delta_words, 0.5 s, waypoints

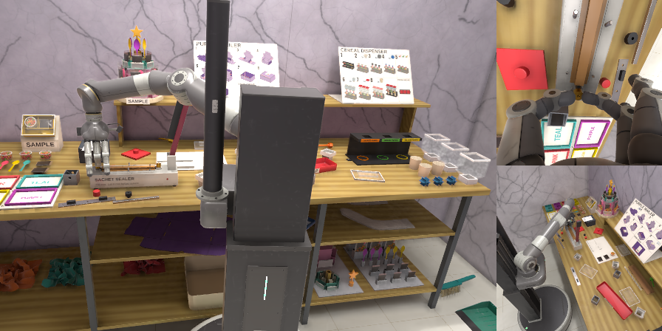R -550 648 1410, 5 99 -13, 34 -14 -93, 9, tips 0 -19 158, 30 95 176, 0 14 161, -30 94 176. Base. Camera 739, 3 40 92, 100 -7 0

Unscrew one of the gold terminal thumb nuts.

R left 2 near 1 tipaway 0 close 9t500503499i500500500m500494497r500500500 B500500500
